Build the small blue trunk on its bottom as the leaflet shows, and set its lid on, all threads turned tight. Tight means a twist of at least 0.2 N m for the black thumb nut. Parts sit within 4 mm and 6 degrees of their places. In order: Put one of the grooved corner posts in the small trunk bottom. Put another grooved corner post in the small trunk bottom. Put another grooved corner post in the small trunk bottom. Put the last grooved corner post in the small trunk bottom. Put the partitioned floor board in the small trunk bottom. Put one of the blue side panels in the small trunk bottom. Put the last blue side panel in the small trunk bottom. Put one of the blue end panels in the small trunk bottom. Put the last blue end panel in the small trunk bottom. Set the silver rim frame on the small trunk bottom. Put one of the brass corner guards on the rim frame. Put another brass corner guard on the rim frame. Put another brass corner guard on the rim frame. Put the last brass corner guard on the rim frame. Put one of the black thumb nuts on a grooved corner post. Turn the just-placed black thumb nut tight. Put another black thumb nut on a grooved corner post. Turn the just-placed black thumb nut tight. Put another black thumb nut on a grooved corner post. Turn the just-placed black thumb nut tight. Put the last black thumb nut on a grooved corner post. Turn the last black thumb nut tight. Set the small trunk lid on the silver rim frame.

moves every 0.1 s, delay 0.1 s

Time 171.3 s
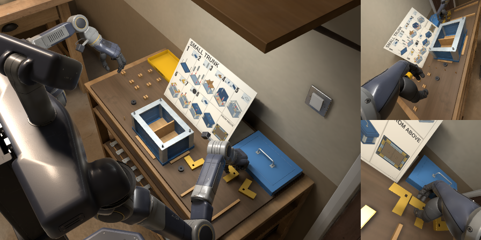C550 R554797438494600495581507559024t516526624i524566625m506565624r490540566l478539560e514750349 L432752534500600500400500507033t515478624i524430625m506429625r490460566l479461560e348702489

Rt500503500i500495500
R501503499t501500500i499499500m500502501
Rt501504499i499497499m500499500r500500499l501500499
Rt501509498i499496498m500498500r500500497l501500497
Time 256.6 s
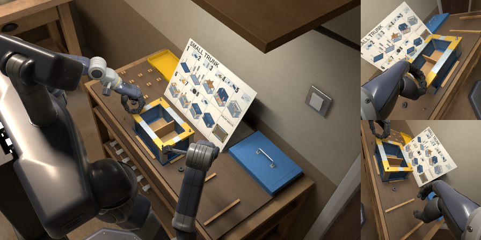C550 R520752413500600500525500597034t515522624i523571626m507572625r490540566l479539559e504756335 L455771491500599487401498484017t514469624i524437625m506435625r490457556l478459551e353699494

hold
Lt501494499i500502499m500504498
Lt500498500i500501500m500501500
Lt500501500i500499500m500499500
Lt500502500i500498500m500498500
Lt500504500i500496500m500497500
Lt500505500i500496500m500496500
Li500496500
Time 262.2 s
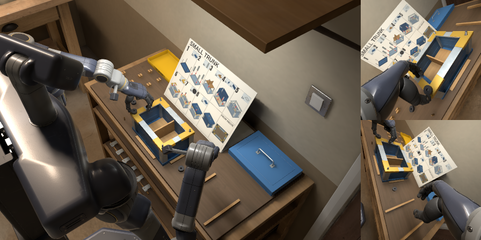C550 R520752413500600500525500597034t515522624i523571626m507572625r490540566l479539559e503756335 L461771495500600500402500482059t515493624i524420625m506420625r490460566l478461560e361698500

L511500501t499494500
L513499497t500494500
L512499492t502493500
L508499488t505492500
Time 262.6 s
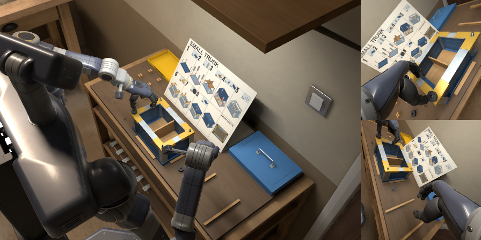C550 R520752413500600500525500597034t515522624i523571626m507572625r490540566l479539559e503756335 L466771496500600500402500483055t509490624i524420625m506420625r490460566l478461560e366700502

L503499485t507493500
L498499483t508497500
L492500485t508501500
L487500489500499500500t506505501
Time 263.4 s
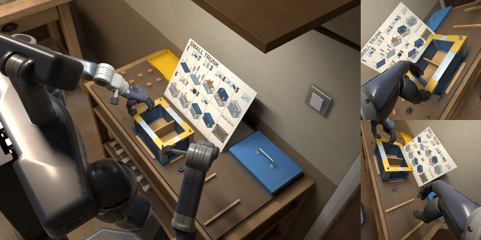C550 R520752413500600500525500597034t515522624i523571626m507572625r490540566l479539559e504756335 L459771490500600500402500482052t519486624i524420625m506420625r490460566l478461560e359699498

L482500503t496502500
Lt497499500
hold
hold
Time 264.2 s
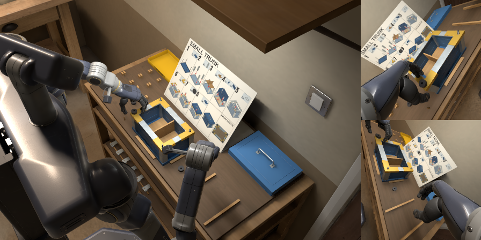C550 R520752413500600500525500597034t515522624i523571626m507572625r490540566l479539559e503756335 L456771492500600500402500482053t515487624i524420625m506420625r490460566l478461560e356697496

L520499512
L516499509
L512499504
L512499499t502495500
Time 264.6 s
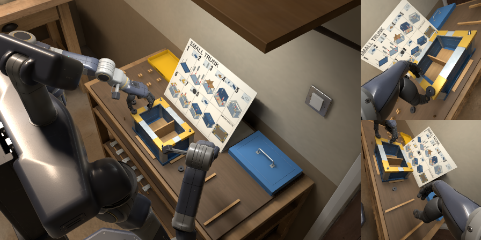C550 R520752413500600500525500597034t515522624i523571626m507572625r490540566l479539559e503756336 L463771496499600500402499482056t513491624i524420625m506420625r490460566l478461560e363698501

L512499494t502494500
L511499490t504493500
L507499486t506493500e507503504
L500499483500499500500t507496500
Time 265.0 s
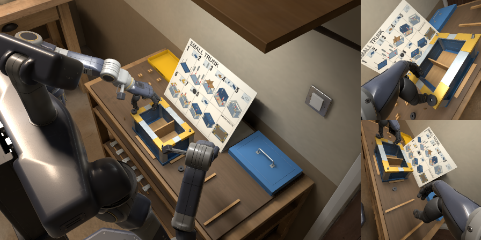C550 R520752413500600500525500597034t515522624i523571626m507572625r490540566l479539559e503756335 L468771494500600500402500483048t511483624i524420625m506420625r490460566l478461560e367700503

L494499484t507500501
L489500487t506504501
L487500493t503505501
L487500499t500506500
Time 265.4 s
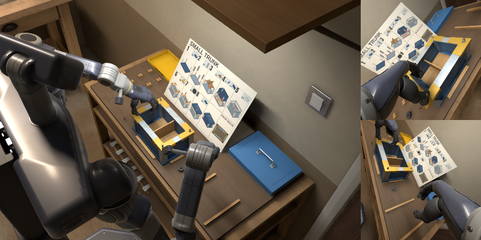C550 R520752412500600500525500597034t515522624i523571626m507572625r490540566l479539559e503756335 L464771489500600500402500482048t519483625i524420625m506420625r490460566l478461560e364701501

L489500504t498504500
L491500508t496504500
L494500512t494504500
L498500514t492503500
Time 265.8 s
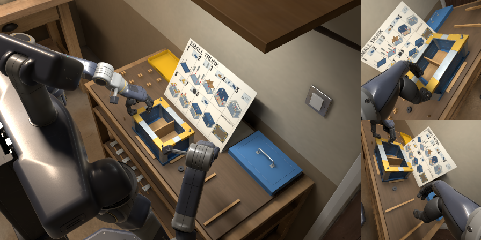C550 R520752412500600500525500597034t515522624i523571626m507572625r490540566l479539559e503756335 L461771492500600500402500481055t521489625i524420625m506420625r490460566l478461560e360698499

L503500513t491499499
L507500510t492496499
L511499505t495494499
L513499499t499495500e513500508
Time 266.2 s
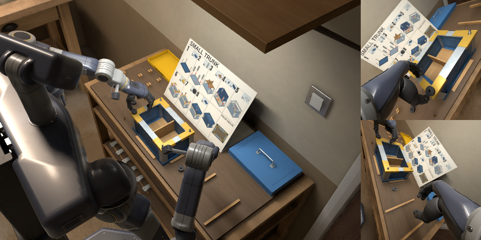C550 R520752413500600500525500597034t515522624i523571626m507572625r490540566l479539559e503756335 L463771496500600500402500482054t511489624i524420625m506420625r490460566l478461560e363698501

L512499494t501496500
L509499491t503497501
L505499488t505497501
L500499486t506500501
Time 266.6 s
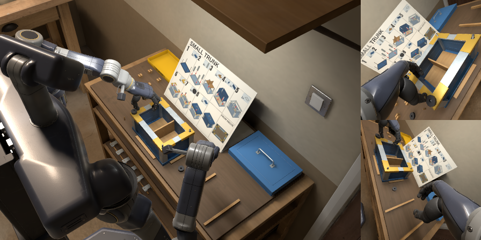C550 R520752413500600500525500597034t515522624i523571626m507572625r490540566l479539559e504757336 L467771494500600501402500482048t509483624i524420625m506420625r490460566l478461560e367699503

L495499485t507502501
L489500487t508505501
L486501491500499500500t507508501
L485501498t504511500
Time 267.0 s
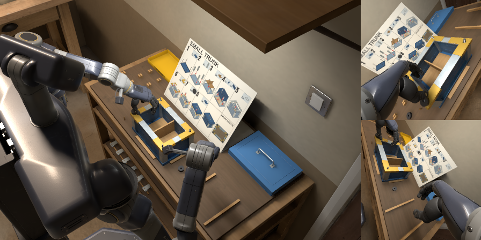C550 R520752412500600500525500597034t515522624i523571626m507572625r490540566l479539559e504757336 L465771489500600501402500482045t519480624i524420625m506420625r490460566l478461560e364700502

L487501504t500511500
L491500509t498506500
L495500511t496503500
L499500511t495500500e502490501
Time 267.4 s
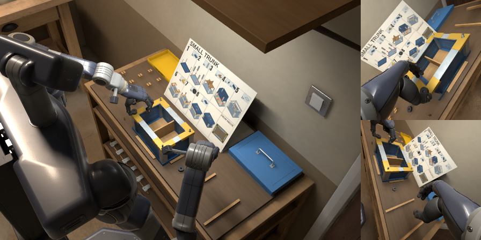C550 R520752413500600500525500597034t515522624i523571626m507572625r490540566l479539559e504757336 L461771492500600500402500481057t520492625i524420625m506420625r490460566l478461560e360698499

L503500511500500500500t495497500
L506500508t496495500
L510499503t497494500
L512499499t499494500
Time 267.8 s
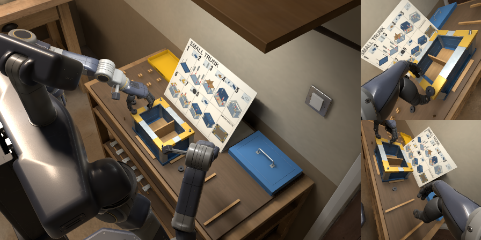C550 R520752413500600500525500597034t515522624i523571626m507572625r490540566l479539559e503756335 L463772496500600500402500481057t512492624i524420625m506420625r490460566l478461560e363696501

L512499494t501493500
L510499490t504494500
L506499487t506495500
L500499484t507497500
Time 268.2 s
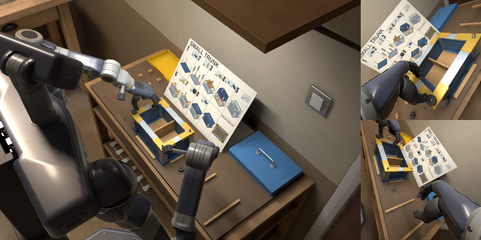C550 R520752413500600500525500597034t515522624i523571626m507572625r490540566l479539559e503756335 L467771495500600501402500481050t510485624i524420625m506420625r490460566l478461560e367698503

L494500485t508501500
L489500487500499500500t507505500
L487500492t505508501
L486501498t502509501
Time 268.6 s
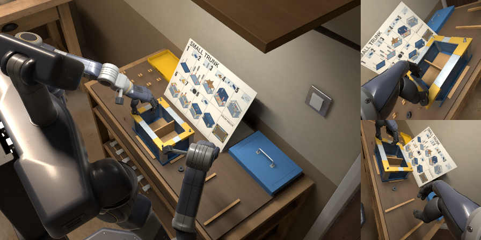C550 R520752412500600500525500597034t515522624i523571626m507572625r490540566l479539559e503756335 L465771489500600500402500481046t518480623i524420625m506420625r490460566l478461560e366700502

L483501502t499507501
L475500505t497506500e480483488
L477499504t496502500e481484488
Lt497499500e491494494
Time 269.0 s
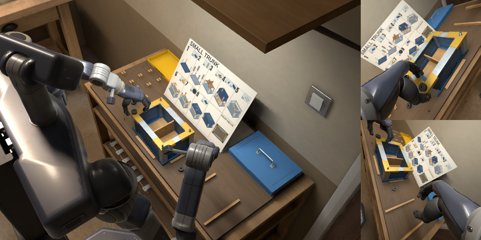C550 R520752413500600500525500597034t515522624i523571626m507572625r490540566l479539559e503756335 L456771491500600501402500480055t517489624i524420625m506420625r490460566l478461560e356695497

L498500499
L500500499t499498500
hold
L505499503
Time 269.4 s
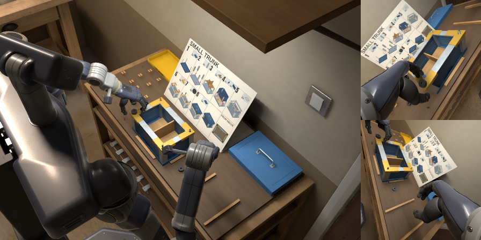C550 R520752413500600500525500597034t515522624i523571626m507572625r490540566l479539559e503756335 L455772491500600500402500481053t516487624i524420625m506420625r490460566l478461560e356695496

L516499510
L520499513
L515499510
L511499504t500497500
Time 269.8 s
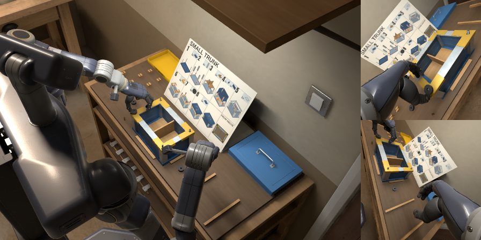C550 R520752413500600500525500597034t515522624i523571626m507572625r490540566l479539559e503756335 L461772496499600500402499480056t514491624i524420625m506420625r490460566l478461560e361696500

L512499499t501494500
L513499494t502493500
L511499490t504493500e511503506
L506499486t506493500e507505503
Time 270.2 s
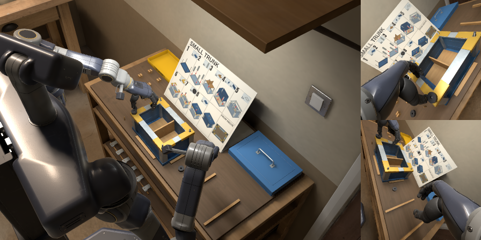C550 R520752413500600500525500597034t515522624i523571626m507572625r490540566l479539559e503756335 L466772496500600501402500481053t510488624i524420625m506420625r490460566l478461560e366697503

L501499484t507497500e502506501
L495500484t508501501
L489500487t506504501
L487499493t503505501
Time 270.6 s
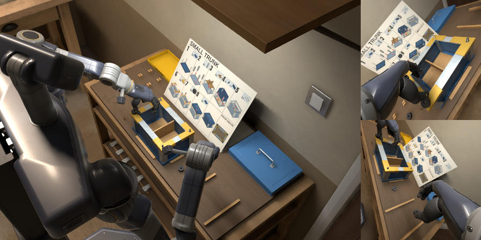C550 R520752413500600500525500597034t515522624i523571626m507572625r490540566l479539559e503756335 L467771490500600500402500481045t518480624i524420625m506420625r490460566l478461560e367699503

L487500499t500506500
L489500504t498506500
L491500508t496505500
L495500511t495503500
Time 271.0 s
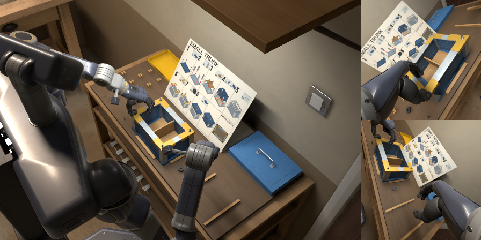C550 R520752413500600500525500597034t515522624i523571626m507572625r490540566l479539559e503756335 L461771491500600500402500480053t521488625i524420625m506420625r490460566l478461560e361697500

L498500513500500500500t493501500
L502500512t492498500
L507500510t492495499
L511499505t495494499
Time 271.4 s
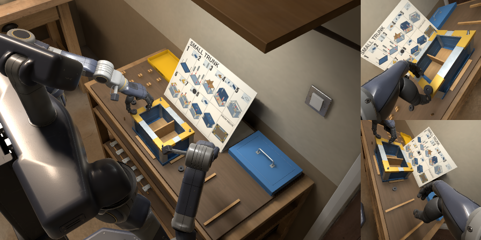C550 R520752413500600500525500597034t515522624i523571626m507572625r490540566l479539559e503756335 L461772495500600500402500480057t514492625i524420625m506420625r490460566l478461560e361695500

L513499499t498495500
L512499494t501496500e513502507
L509499491
L505499487t505497500
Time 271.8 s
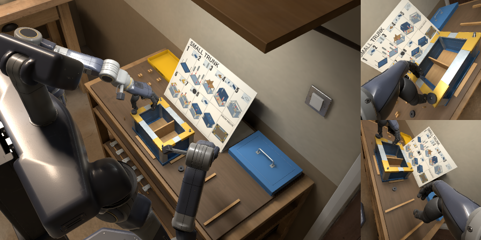C550 R520752413500600500525500597034t515522624i523571626m507572625r490540566l479539559e504756335 L467772495500600500402500480050t508485624i524420625m506420625r490460566l478461560e367696503

L501500484t507499501
L495500485t508502501
L489500487t508505501
L486500492t506508501
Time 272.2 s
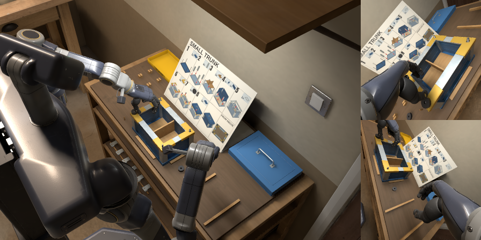C550 R520752413500600500525500597034t515522624i523571626m507572625r490540566l479539559e504756335 L466771490500600500402500481044t516479624i524420625m506420625r490460566l478461560e366699503

L485501498t503510501
L482501503t500510501
L475500506t498508500
L477500504t497504500
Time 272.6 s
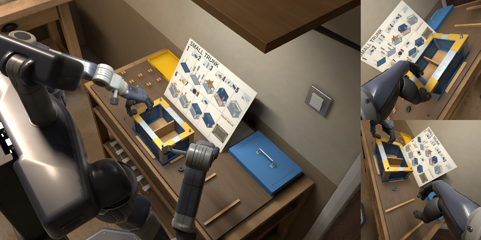C550 R520752413500600500525500597034t515522624i523571626m507572625r490540566l479539559e504756335 L460772490500600500402500480054t519488625i524420625m506420625r490460566l478461560e362697500

L488500500t497499500
Lt497497500
Lt498496500
hold
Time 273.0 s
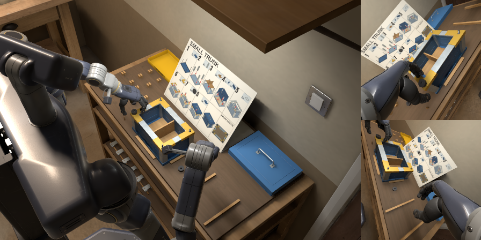C550 R520752413500600500525500597034t515522624i523571626m507572625r490540566l479539559e504756335 L455772491500600500402500480053t515488625i524420625m506420625r490460566l478461560e356694497

hold
L510498507
L521498513e522498515
L519499512e522496513
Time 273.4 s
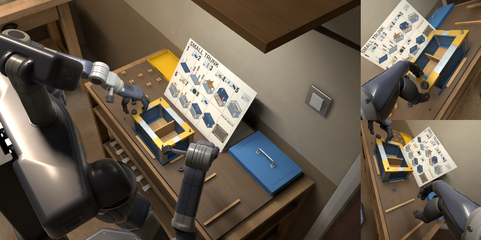C550 R520752413500600500525500597034t515522624i523571626m507572625r490540566l479539559e504756335 L459772494500600500402500480053t515487625i524420625m506420625r490460566l478461560e361694500

L513499508
L512499502
L513499496t502494499
L511499491t503495499
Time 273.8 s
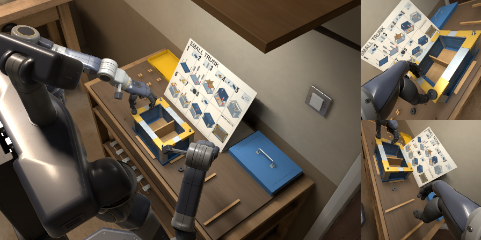C550 R520752413500600500525500597034t515522624i523571626m507572625r490540566l479539559e503756335 L465772497499600500402499481054t512489624i524420625m506420625r490460566l478461560e366694503

L508499488t505495499
L503499485t506497500
L498499483t506500501
L492500485t506503501
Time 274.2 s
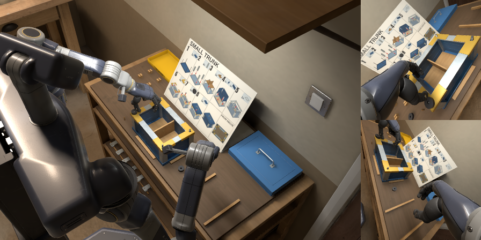C550 R520752413500600500525500597034t515522624i523571626m507572625r490540566l479539559e503756335 L468771493500600500402500481046t513481623i524420625m506420625r490460566l478461560e368696504

L487500490t504506501
L486500496t501506501
L486500501t499507501
L480500504t497506500
